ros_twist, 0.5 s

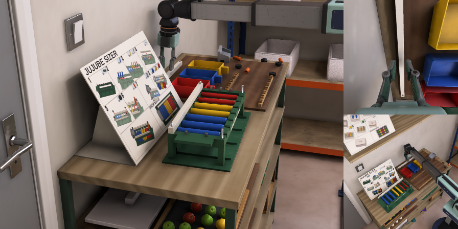R -98 -892 912, 0 -6 -100, 0 100 -6, 24. Base. Camera 1658 -281 1526, -87 -29 -41, -32 95 -1

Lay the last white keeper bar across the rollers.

twist: {linear: {x: -0.002, y: -0.001, z: -0.056}, angular: {x: 0.00, y: 0.00, z: 0.00}}
gripper: {position: 0.024}
cmd_vel: {linear: {x: 0.000, y: 0.000}, angular: {z: 0.000}}
